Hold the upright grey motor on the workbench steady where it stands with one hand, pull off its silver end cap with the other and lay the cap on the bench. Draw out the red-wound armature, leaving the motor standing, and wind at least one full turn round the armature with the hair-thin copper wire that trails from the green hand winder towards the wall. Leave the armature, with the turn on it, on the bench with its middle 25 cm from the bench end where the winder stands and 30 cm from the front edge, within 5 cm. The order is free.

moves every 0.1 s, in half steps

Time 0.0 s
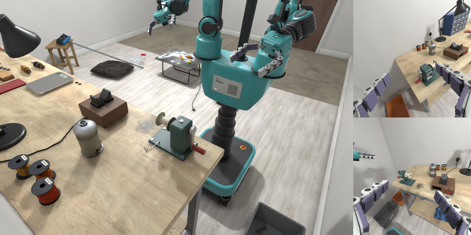C538 R480580523496527404408536514116e544493554 L553573405419539455452503588116e624495519

R503498501 L503498501
R497502490501502502500 L489502501500502500500
R489508470504504503500 L470508498501506497500
R474516439509508504500 L440516493501510497500
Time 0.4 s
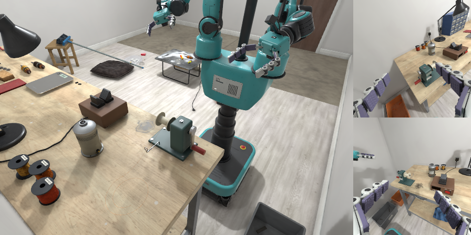C538 R479581520495528404408535516116e544493554 L551574405419539457454503589116e624494517

R462524411514510506497 L412526488502514495500
R452532392516514509500 L391532488502518495500
R447534383517514511496 L382536486502520492496
R447536383517516511500 L378536488501520493500
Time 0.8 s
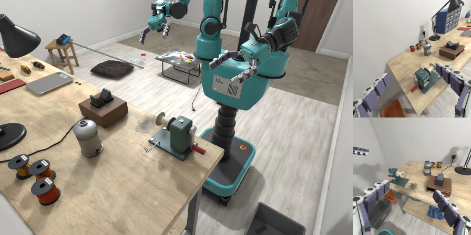C538 R470587502487537408408529525112e545493553 L532580403417543465463504593114e620493501

R447534383519516510500 L379536490501520493500
R447534383517518511500 L379536490502522495500
R447534383517516511500 L381534489503522494500
R447538383516516512500 L380536487502522492500
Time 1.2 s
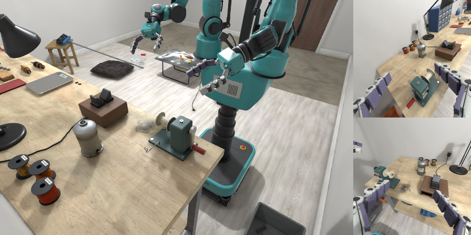C538 R461593482477545414409521536112e541493551 L512586400415546476474504597112e610494485

R447540383515514510497 L380536487502520492500
R448540385513514511500 L381536489502520492497
R450542384510514510500 L381534489502520495500
R450544384508512511500 L381534489502520495500
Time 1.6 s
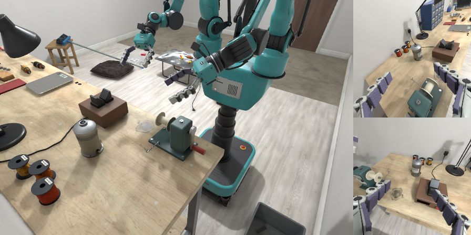C538 R452601463467550420411513544109e530495544 L491593398415550486486504599109e598500472

R450546384507512510497 L380536487502520495500
R451550386506512511500 L380536487502520492500
R451552386503510510500 L380536487501520493500
R452556388500510509500 L381534489501520493500
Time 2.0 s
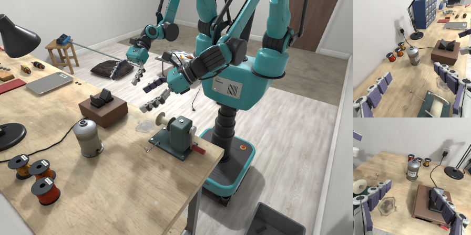C538 R443610444459550424414506550106e517501530 L470600396416554497498503600109e585509462

R453558389498508510500 L382534488502520495496
R453562391498508508500 L382534488502520495500
R454562393496506509497 L382534488502520495500
R454562393496506509500 L382534486502520495500
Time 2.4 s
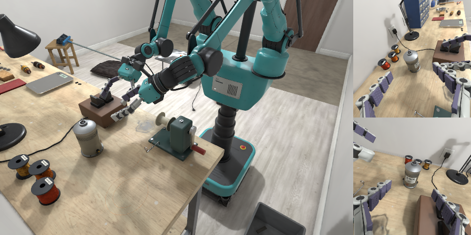C538 R434621425454547425416503554105e506513514 L450606394418557507510502599105e572522454

R454562393496506509496 L382534486502520495500
R458556404495506507500 L394530488502518495500
R467546420497506506500 L416524490500514496500
R480528450 L445514495
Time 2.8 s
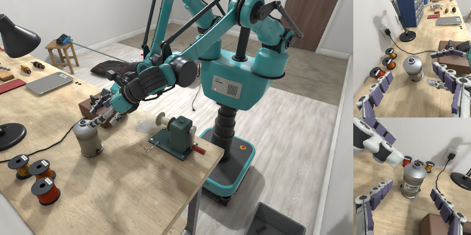C538 R427630409449543425417500556102e500526501 L432612391422560516520500598105e560540448

R491512475497502504500 L474502498500504500500
hold
hold
hold
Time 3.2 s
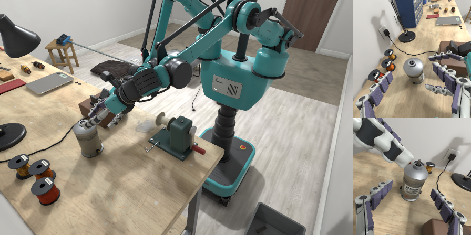C538 R426632407448542425418500557102e499530499 L430612391422560517522500598105e558545447

hold
hold
R503494501
R503492501 L505494502
L505492502
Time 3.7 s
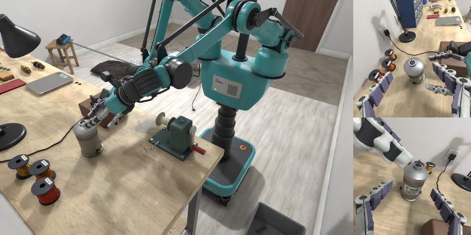C538 R426631407448542425418500557102e499529499 L430612391422560517521500598105e558545447

hold
R503494501
hold
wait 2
R496502493498502501500 L496504502499500503497
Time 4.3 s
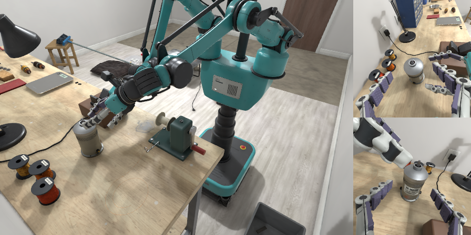C538 R426631407448542425418500557102e499529499 L430612391422560517521500598105e558545447

R489510483496502505496 L490512503501502506500
R479520468490504507500 L480526506503504510500
R470528457485504510494 L472534506503506514500
R466530453483504511500 L468538508504506516500
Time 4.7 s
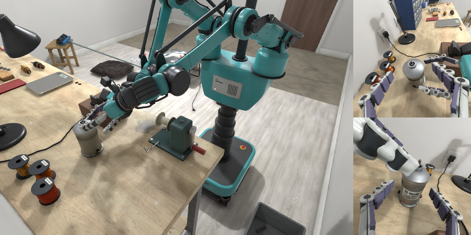C538 R422635402445535424419500559096e497535495 L426617392419556520524500597102e556550446

R468530456484504513500 L468536508503506514497
R475530466486504512500 L471530509503504510500
R482530475488504511500 L475522509501504506500
R489524483490502507500 L480516509
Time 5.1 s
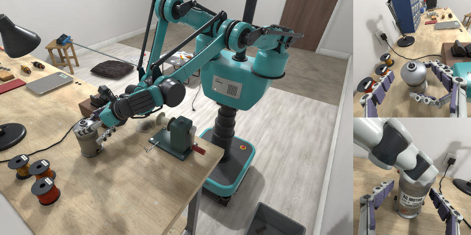C538 R417641396442526423420500560096e494548490 L421622393417551523526500596099e553560445

R494518489491502505500 L484512508
R498508496495500503500 L488508507
L491506505500500500497
L495502503
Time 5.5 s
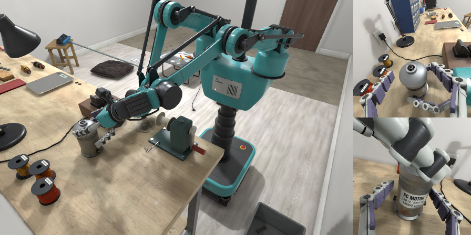C538 R417643395441522422420500560096e493553489 L418624394417551523527500596099e552565445

hold
hold
hold
R503496501500500500464 L504496500501498502468
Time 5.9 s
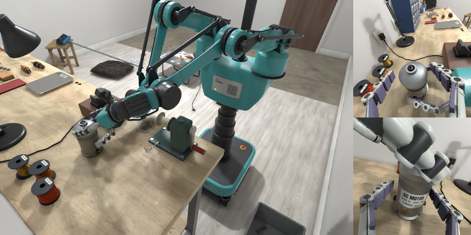C538 R417643395441522422420500560096e493553489 L418625394417551523527500596093e552566445

hold
hold
hold
hold
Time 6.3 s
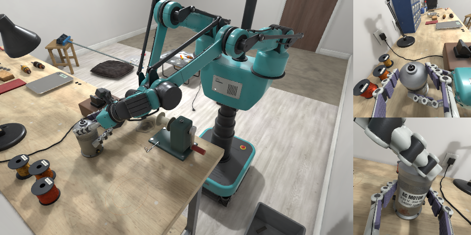C538 R416643395441522422420500561076e493553489 L418625394416550522526500597073e552566445

hold
hold
hold
L502496504500502500516
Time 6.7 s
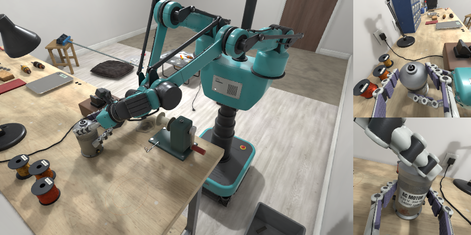C538 R416643395441522422420500561076e493553489 L418625394416550522526500597073e552566445

hold
hold
L504496503
hold
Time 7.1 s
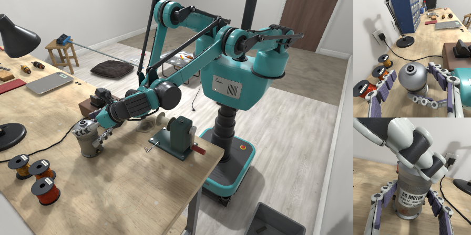C538 R416643395441522422420500561076e493553489 L418625394417550523527500596089e552566445

hold
L503498501500498500500
L500500500500496500500
L498502501500494500500
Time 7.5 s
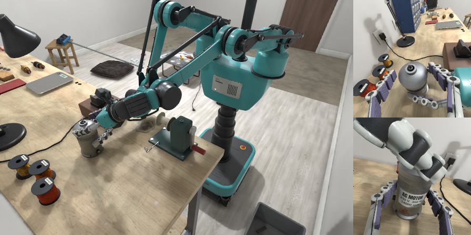C538 R416643395441522422420500561076e493553489 L417625394416550522525500597089e552566445

L498504501
L501502502498496501500
hold
L503498501500498500500
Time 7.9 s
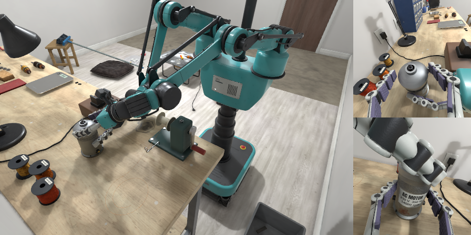C538 R416643395441522422420500561076e493553489 L417626394416550520523500597089e551565445

hold
hold
hold
L504496500500500500476
hold
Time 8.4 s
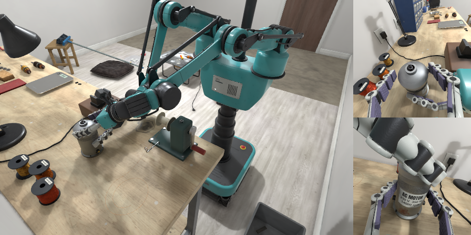C538 R416643395441522422420500561076e493553489 L417626394416550520523500597088e551565445

hold
L504496503
hold
hold
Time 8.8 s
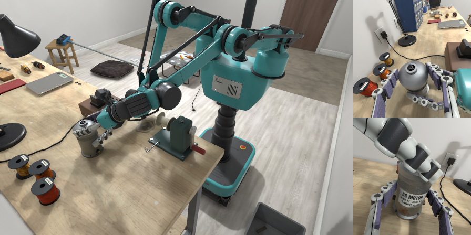C538 R417643395441522422420500561076e493553489 L417626394416550519522500597075e551565446

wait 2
R504498498 L502494504
R504500498 L502492504
R504502498 L502488504
L502482504
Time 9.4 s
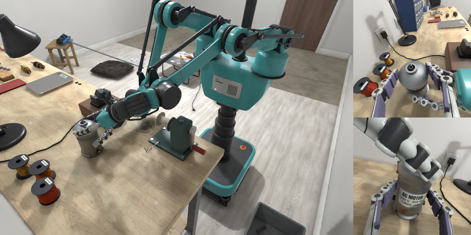C538 R417643395441522423421500561076e493553489 L417626394416551519522500598074e551564446

L504476503
L504468503
L503470501
L502470499
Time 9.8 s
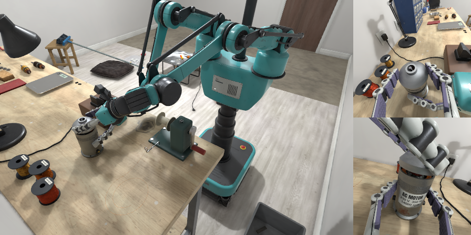C538 R417643395441522423421500561076e493553489 L417622394416551520523500597073e552562446

L502462499
R504500498 L502456499
R504498498 L502452499
L503452501
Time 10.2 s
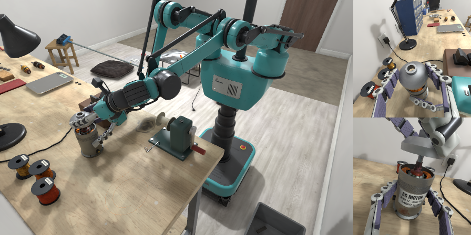C538 R417643395441522423421500561076e493553489 L417615394416551520523500597073e552559446

R504496498 L503460501
L503468501
L503480501
hold
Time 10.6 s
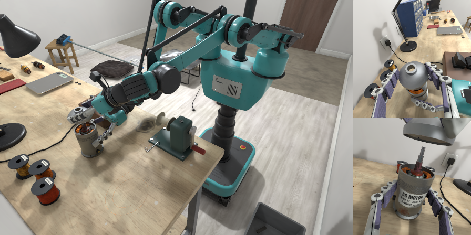C538 R417643395441522422421500561076e493553489 L417611394416551520523500597073e553557447

L504492500
hold
hold
hold
R504496498500500500518 L523496492500498500500
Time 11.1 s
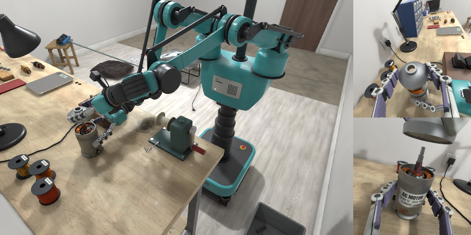C538 R417643395441522422421500561076e493553489 L417610394416550520523500597073e553556447

L547496482500494500500
L581496468500492500500
R504494500502500499500 L605498458500490500500
R507484505505498497500 L620504452500488500500
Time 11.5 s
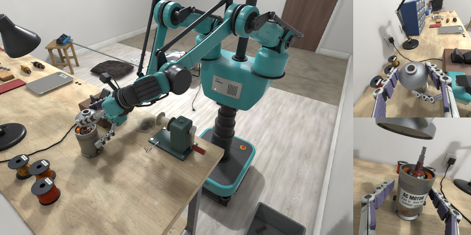C538 R417643395441522422420500561094e493553488 L427611390415550516519500598073e558546446

R511472512508498494500 L623514450500488500500
R523456526515496490500 L621524451500490500500
R539444543520494487495 L620534452500492500500
R558440558524492485500 L619538451500494500500
